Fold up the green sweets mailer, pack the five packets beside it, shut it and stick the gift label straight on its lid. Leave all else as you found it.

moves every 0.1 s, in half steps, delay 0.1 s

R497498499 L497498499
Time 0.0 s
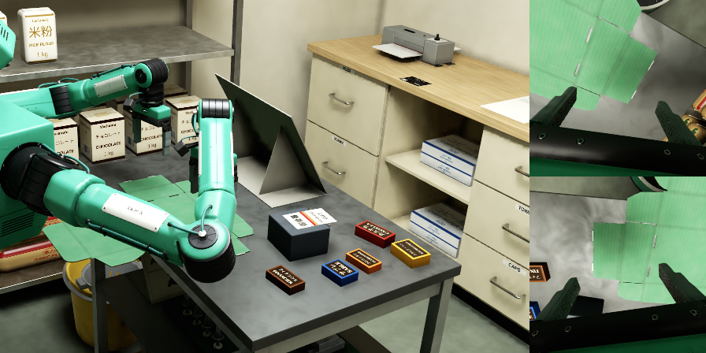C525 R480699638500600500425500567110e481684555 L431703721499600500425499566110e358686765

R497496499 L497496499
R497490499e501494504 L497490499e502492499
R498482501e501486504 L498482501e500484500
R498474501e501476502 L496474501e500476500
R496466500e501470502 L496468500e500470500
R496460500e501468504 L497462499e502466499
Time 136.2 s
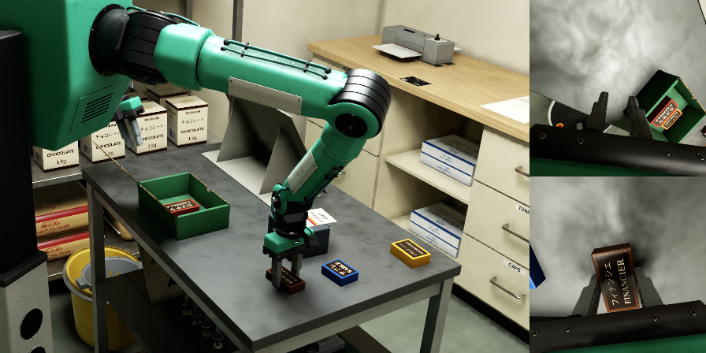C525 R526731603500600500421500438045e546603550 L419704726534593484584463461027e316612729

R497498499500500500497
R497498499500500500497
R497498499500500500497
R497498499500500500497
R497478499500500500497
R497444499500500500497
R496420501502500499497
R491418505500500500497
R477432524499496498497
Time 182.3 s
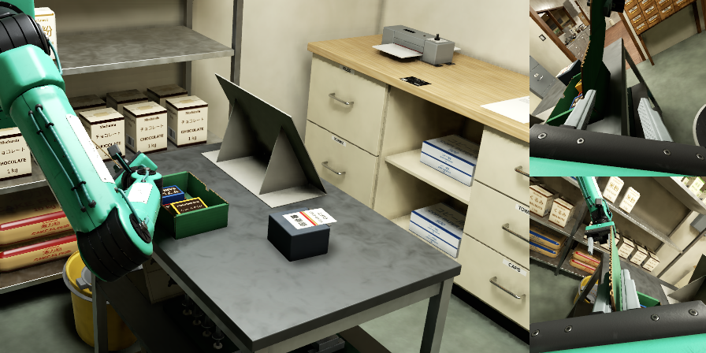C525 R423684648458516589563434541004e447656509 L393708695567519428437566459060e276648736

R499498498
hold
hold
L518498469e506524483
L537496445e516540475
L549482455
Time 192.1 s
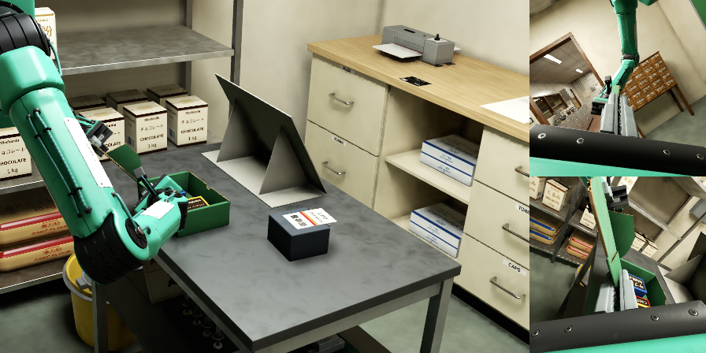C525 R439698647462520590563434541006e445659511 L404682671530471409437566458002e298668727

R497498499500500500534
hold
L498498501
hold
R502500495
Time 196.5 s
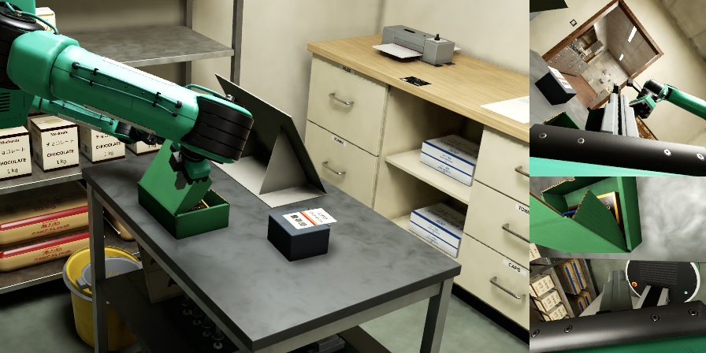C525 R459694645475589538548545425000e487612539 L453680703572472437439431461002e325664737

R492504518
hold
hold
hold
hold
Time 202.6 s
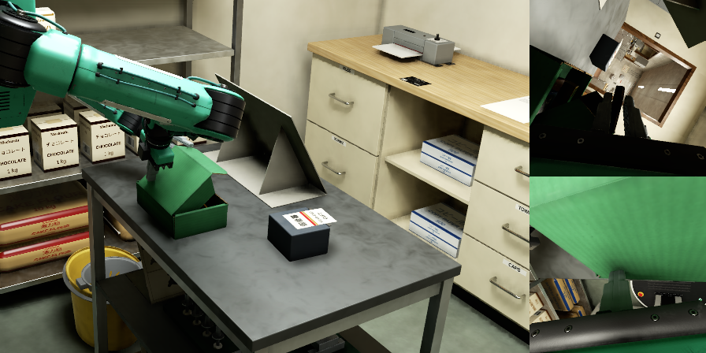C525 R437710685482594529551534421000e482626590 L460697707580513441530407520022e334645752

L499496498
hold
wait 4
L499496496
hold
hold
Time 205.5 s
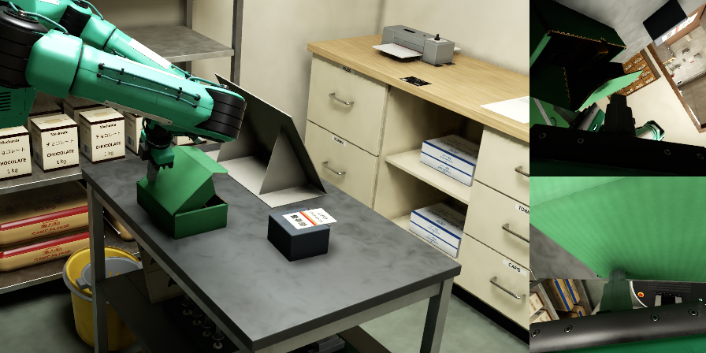C525 R437710685482594529551534421000e482626590 L465691705524540411578438494000e369620753

R501504497 L496536489493488522500
R501504497 L493534492489482539500
L493534492485476551500
R500504496 L490532491484474558500
R500506496 L487534490485476555500
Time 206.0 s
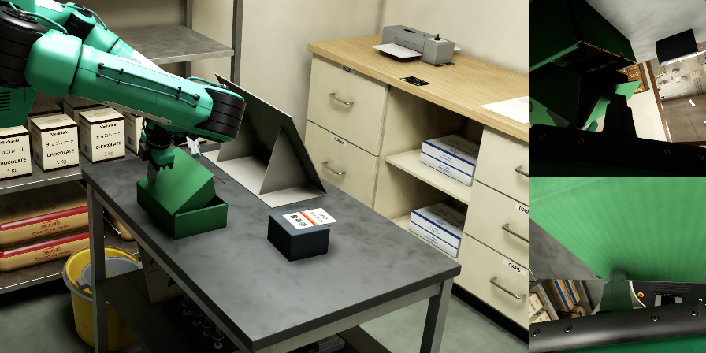C525 R437710685482594529551534421000e482626590 L464700703525539411593464510000e372625750

R500506496 L486534491491484538500
R501506497 L484532491496494517500
R501506497 L487528494
R502508499 L493526498
R504508500 L497524499500500500500
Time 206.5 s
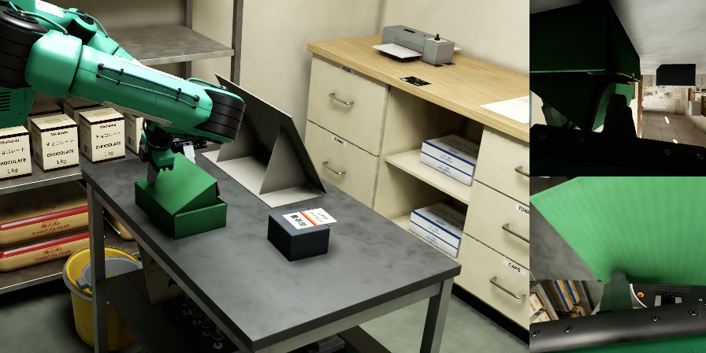C525 R437711685482594529551534421000e481627590 L462708702525539412597486521000e373628748

R504508500 L497526499
R504510500 L498522501
R504510500 L500516500
R506512500 L503506501
R506514500 L505498502
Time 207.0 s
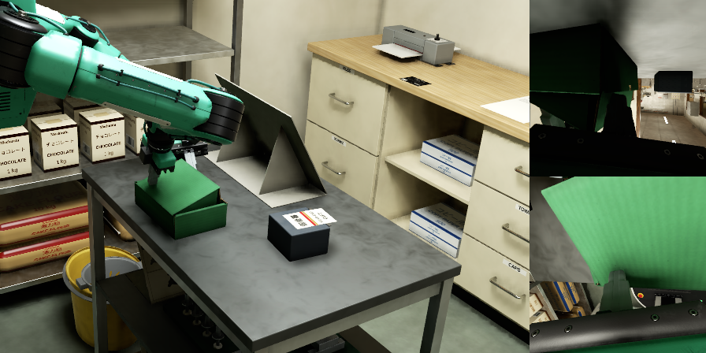C525 R438713686481594529551534421000e481627590 L463713703525539412597486522000e375633744

L504494500
Le514496492
hold
hold
R504516499 L496486519
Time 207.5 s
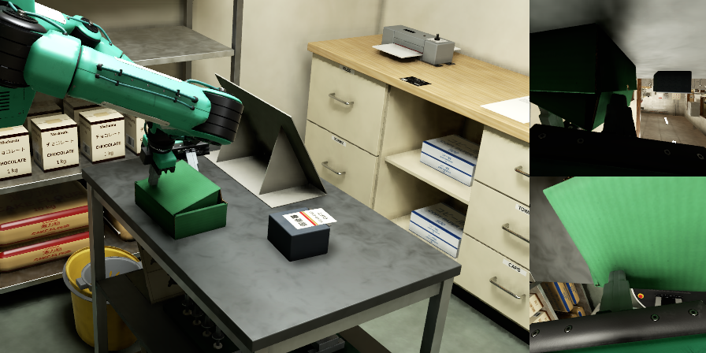C525 R438713686481594529551535421000e481628590 L464713703525540412597486522000e377632743

R504520499 L494472539
R504520499 L484448558
R502512499 L472428560502502499500
L458426553509508495500
R501508497 L454440535517514489500
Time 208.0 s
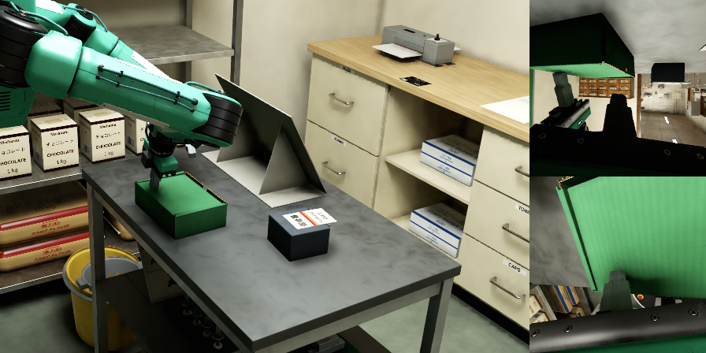C525 R438716686481594529551534421000e480629591 L460702715525540412597486520000e373625749

L455462517531526481500
L461478504543536473500
L464488495550542470500
L462492491549540470500
L474494495531526481500
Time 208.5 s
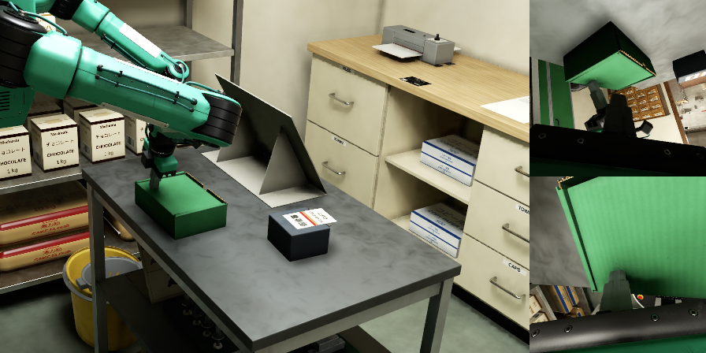C525 R438716686481594529551534421000e480629591 L449695718513565425592464485000e364608759

hold
hold
hold
R506472493
R515438488e520460486 L498498494501502497500
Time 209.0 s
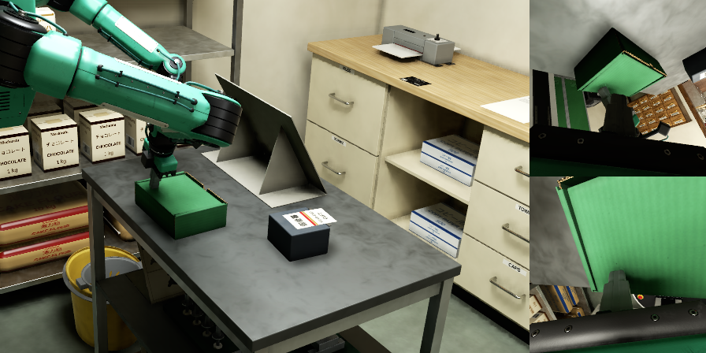C525 R438715686481594529551534421000e480629591 L447694718511571430589461475000e363603760

R534430472499500498500 L496496478516512492500e514474497
R554448451497500497500 L493496460535524484500e525446492
R568462437495500498500 L491494450544532481500e532442490
R574468435495500498500 L491496450543534479500e528456489
R574472437495500498500 L491500454541532480500e527466487
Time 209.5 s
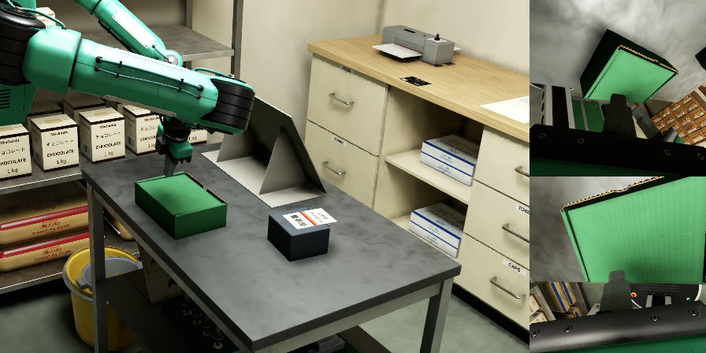C525 R451702676483595526551531420000e486618581 L445694711509584446577460451000e366594759

R576466441494500496500 L494496457541532480500e532464483
R572470438494500496500 L489498455544532481500e537470479
R568470442494500496500 L492496456540530482500e533478481
R543480462 L496496472525520488500e523492487
L498498490
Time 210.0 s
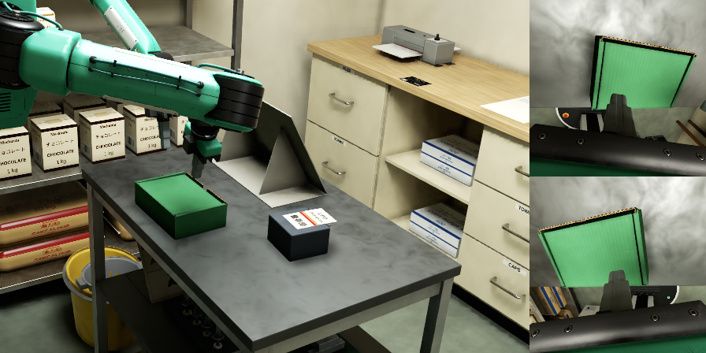C525 R470694661486597522552526418000e490610564 L444694700513596476553473420000e373585755

hold
L497500503500500500500
hold
L497498497
hold
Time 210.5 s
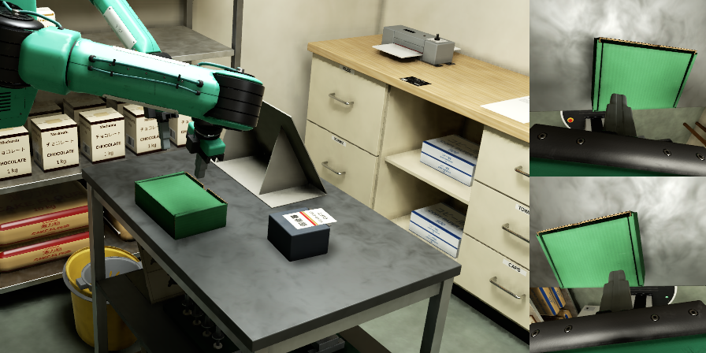C525 R470694661486597522552526418000e490609562 L444694700514597478551474418000e374584755

R498498494
R496498495
hold
R497498499
hold
hold
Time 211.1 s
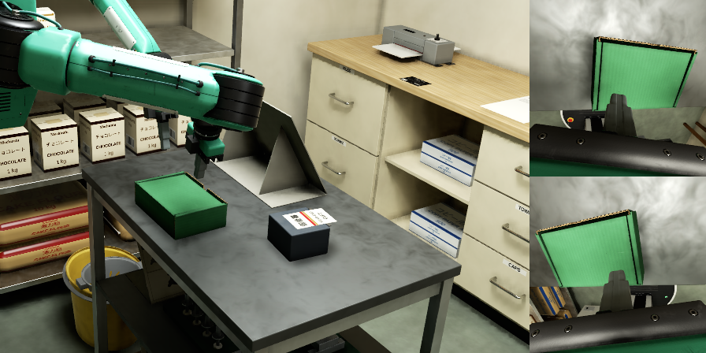C525 R470694660486597522552526418000e490609562 L444694700514597478551474418000e374584755

R526492456510504503535
R552486413518510508500
R567484386523514510500
R567484386525514510500e467490354
R566486389523512508500
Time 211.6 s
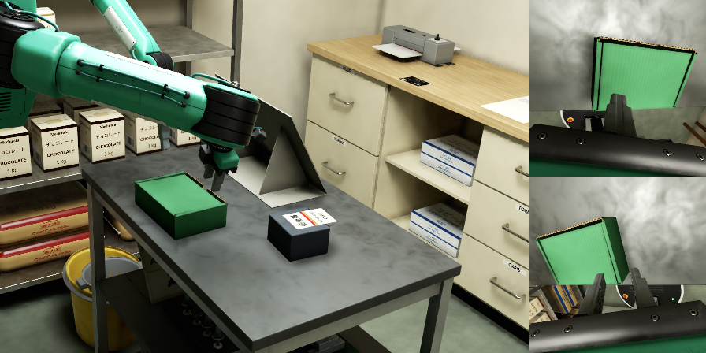C525 R481692643483592535544538419035e488609541 L444694700514597478551474418000e374584755

R564484394523512508500
R565486396523512510500
R565486396523512510500
R566486393521514509500
R564484394521514509500
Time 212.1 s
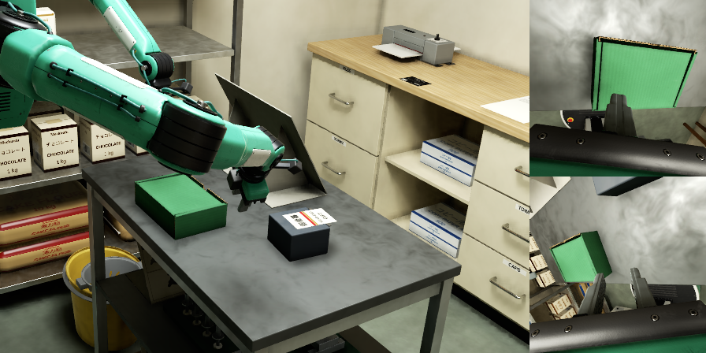C525 R498688615481581555532558425035e475607509 L444694700514597478552474418000e374584755

R564484394523512508500
R564486394523512508500
R564486394523512508500
R565484396523512508500
R565484396523512508500
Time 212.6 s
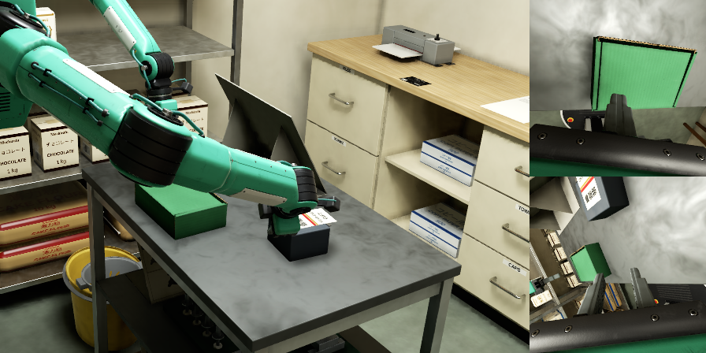C525 R515685586483567572518574435035e463605494 L444694700514597478551474418000e374584755

R561486402523512508500e497500497
R536490439515508505500e503500503
R513494478e504502505
hold
hold
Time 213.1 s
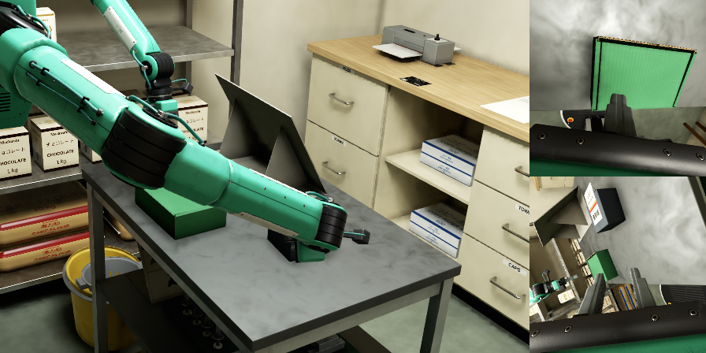C525 R526683570485557581510582444035e461604491 L444694700514597478551474418000e374584755

hold
hold
R497498503
R496496506
hold
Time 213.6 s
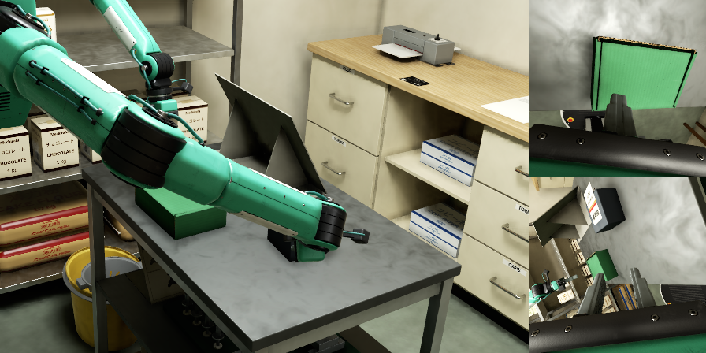C525 R526683570485557581510582444035e461604491 L444694700514597478551474418000e374584755

hold
R496498500
hold
B501498503
B505493514
B512484530
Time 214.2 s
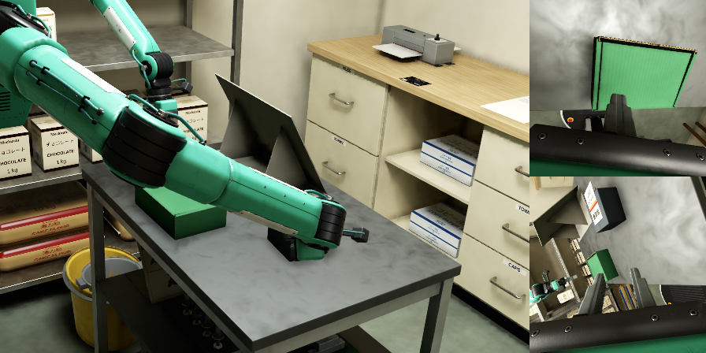C525 R526682571485557581511582444035e461604491 L443694700514597478552474419000e374584755

B518476546
B523469558
R503502501 B527465566
B529463570
B529464570
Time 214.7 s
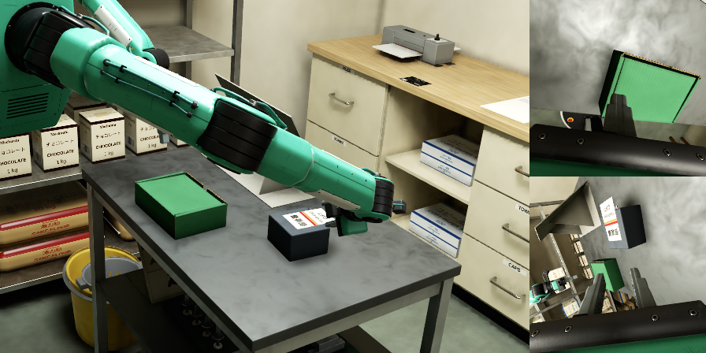C525 R547683601470557576521582447035e494604508 L442694712518597481567474430000e364584753

B526467565
B522472556
B517478542
B510486526
hold
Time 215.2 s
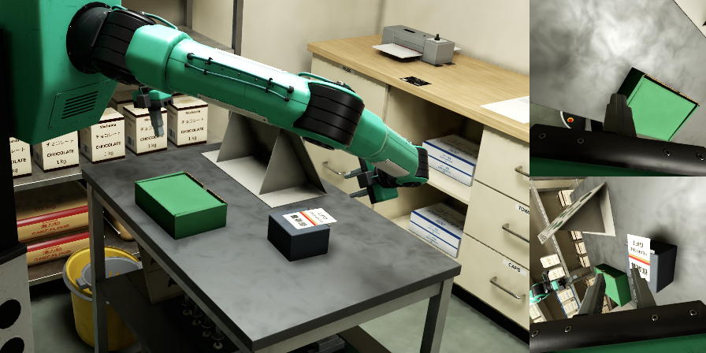C525 R562683636455557569531582452035e531604537 L437694724521597485579474445000e351584748

hold
hold
hold
hold
hold
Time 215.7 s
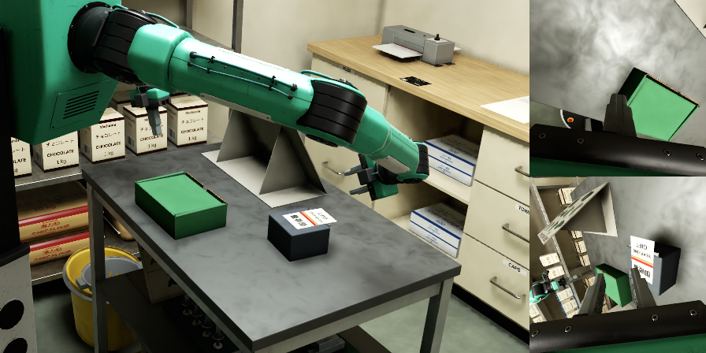C525 R561682638455557568532582453035e533604539 L435694724521597485579474445000e350584747

hold
hold
hold
hold
R502520495 L512500454500520500500e517526500
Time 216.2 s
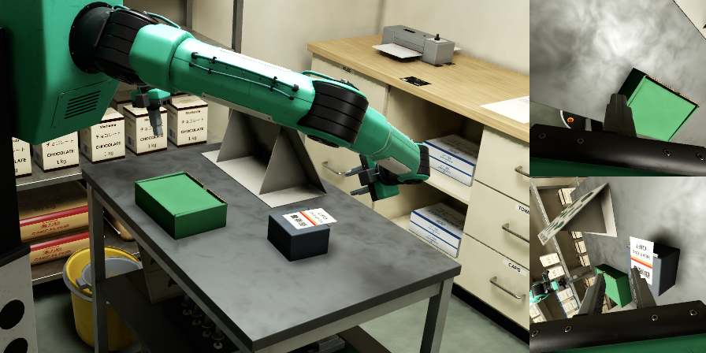C525 R562682637455557569532582453035e533604539 L436694724521597485579474445000e350584747

R509538490 L529500407500540500500e541534495
R507532491 L536500381500550500500
R502512495 L532500389502548499500
L519494428502532499500
L503498473500512500500
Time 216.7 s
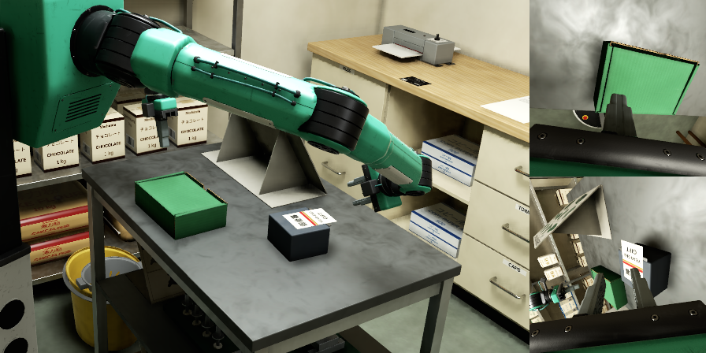C525 R564688636455557569532582453035e534607541 L443694701515597479556474421000e362589746

hold
L494500502
hold
hold
R501498497
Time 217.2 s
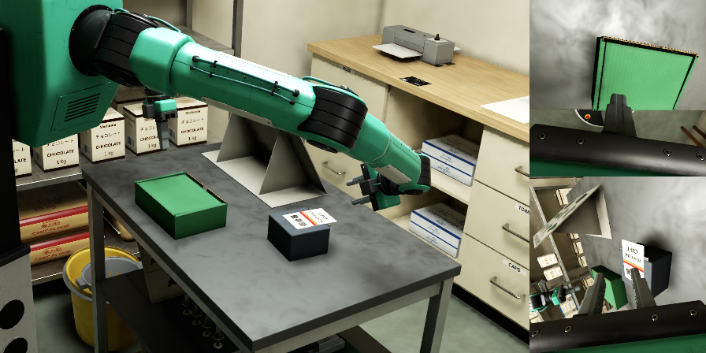C525 R563688636455557568532582452035e534607541 L443694700514597479555474420000e364589745

hold
hold
hold
R493522505511502506500
R492548512523502515500
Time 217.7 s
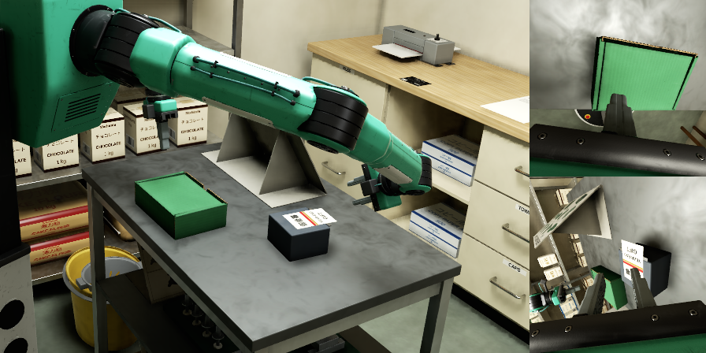C525 R564688636455557569532582453035e534607541 L443694700514597479555474420000e364589745

R489564515529502519500
R491560516529502519500
R489560515529502519500
R485556517529502519500
R481548522523500515500
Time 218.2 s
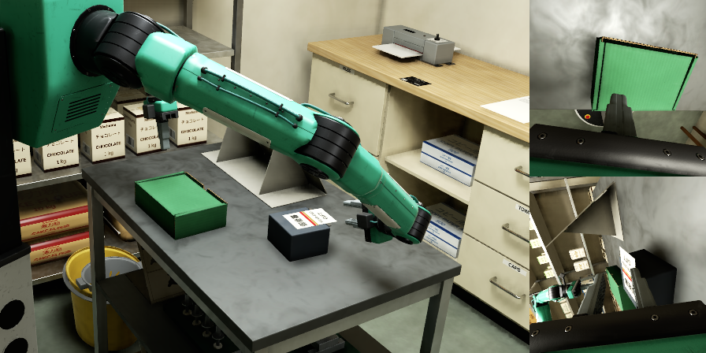C525 R562704640448529580516596475035e533625552 L443694700514597479555474420000e364589745

R477536530517500511500
R474522538
R469514542
R468506545
R467506543
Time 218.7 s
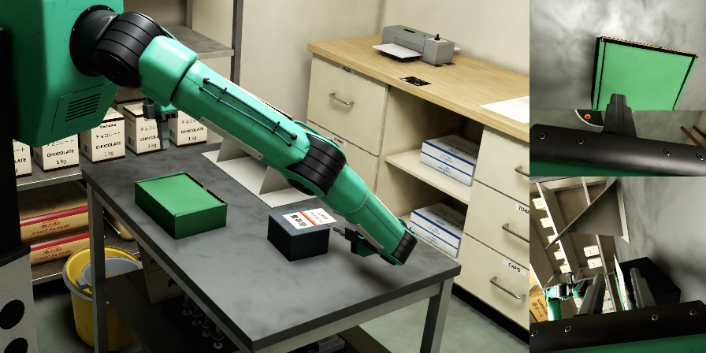C525 R556712649447518583510598485035e530639563 L443694700514597479555474420000e364589745

R479502528
hold
hold
R497498499
hold
hold
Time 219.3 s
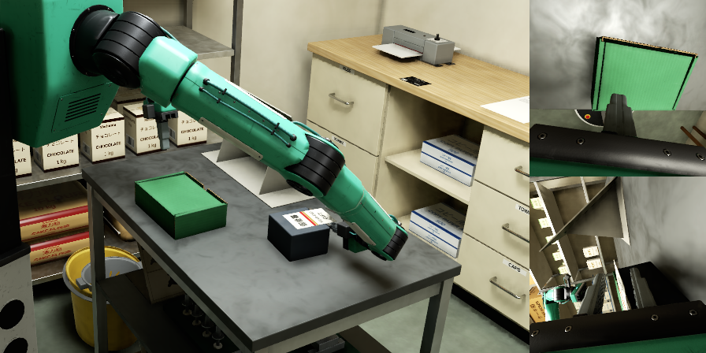C525 R553713654447518583510598485035e529640565 L443694700514597479555474420000e364589745

R496496500
R494496502
hold
hold
hold
R497496499500500500465
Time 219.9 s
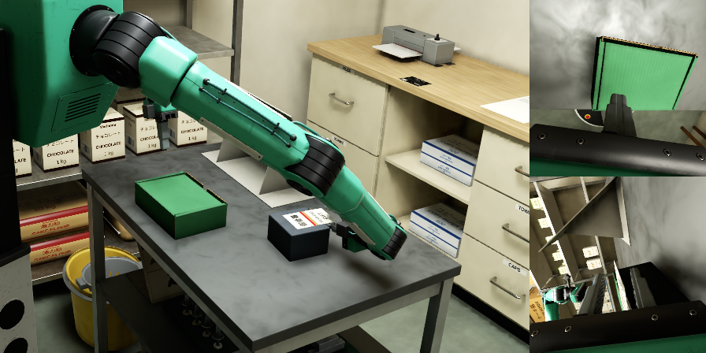C525 R552713655447518583510598485035e529640565 L443694700514597479555474420000e364589745

hold
hold
hold
hold
hold
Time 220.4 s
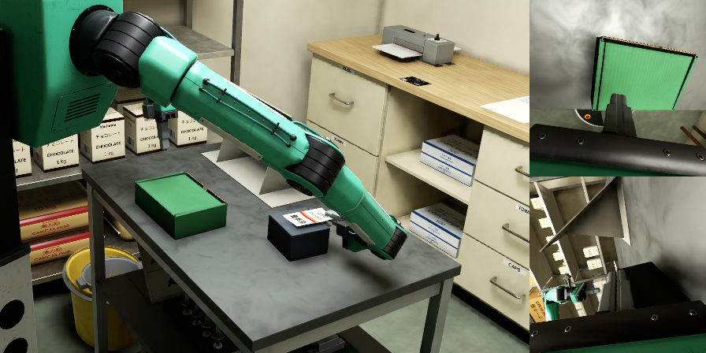C525 R553713655447518583509598485000e529640565 L443694700514597479555474420000e364589745

R497486499
R495474498
R490464495e512472482
R482462492
R473460487
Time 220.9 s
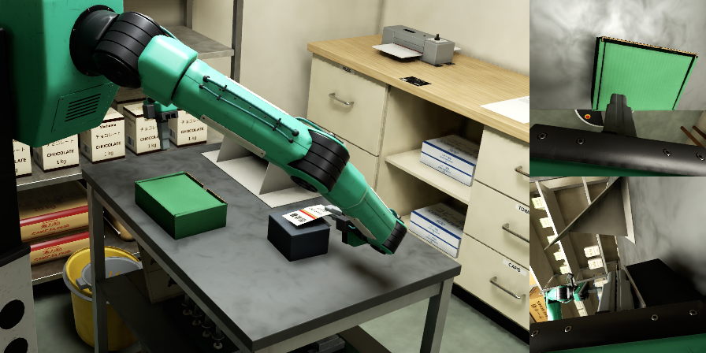C525 R551708654447518583510598485000e531636562 L443694700514597479555474420000e364589745

R468460483
R468450483
R469444491
R462452519499498498500
R452466548497498497500
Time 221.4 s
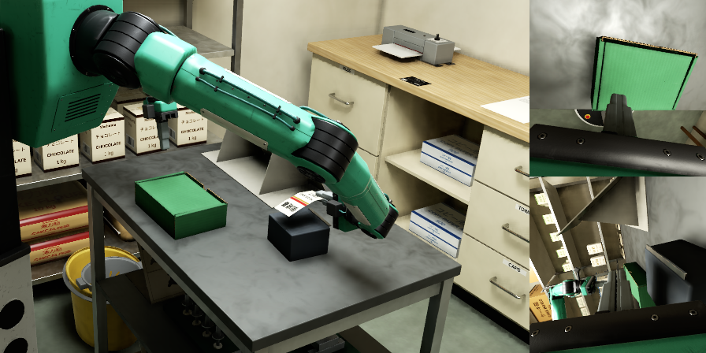C525 R544696651447518583510598485000e532626550 L443694700514597479555474420000e364589745

R435474570494496496500
R419474579491494493500
R406478573488494492500
R400482564488494492500e511490528
R392488554488494492500e510492532
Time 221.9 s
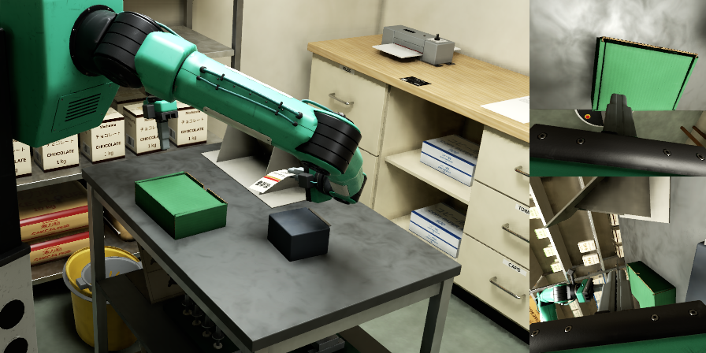C525 R525691670445527579515596478000e534623552 L443694700514597479555474420000e364589745

R388492548490494491500e509496535
R384498538490494491500
R384502532490494491500
R382504526491496493500
R382506522492496495500
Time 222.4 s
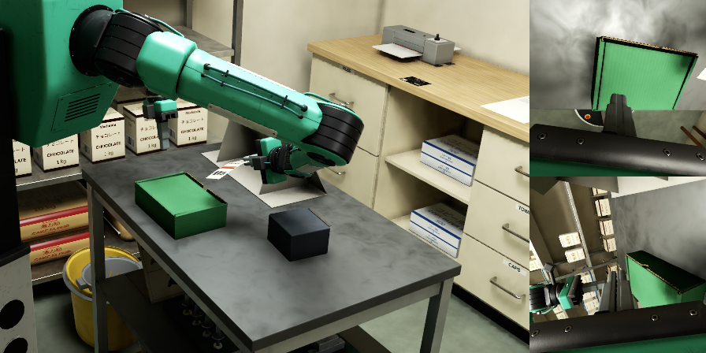C525 R496691681443538573524592470000e536622560 L443694700514597479555474420000e364589745

R378508517492496495500
R383510513493496494500
R404510507493498498500
R431508503491498504500
R461504500493498505500
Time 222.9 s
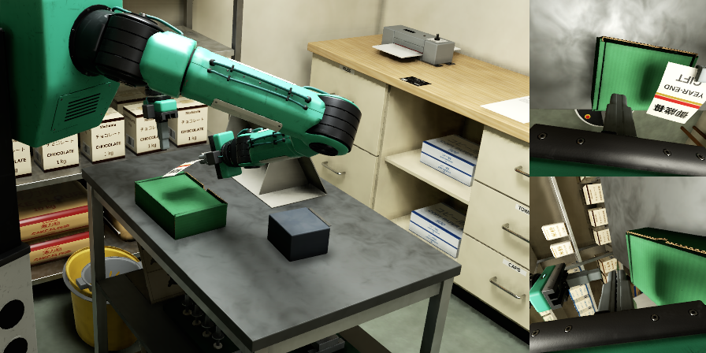C525 R469693685443545569527589464000e537623575 L443694700514597479555474420000e364589745

hold
hold
hold
hold
hold
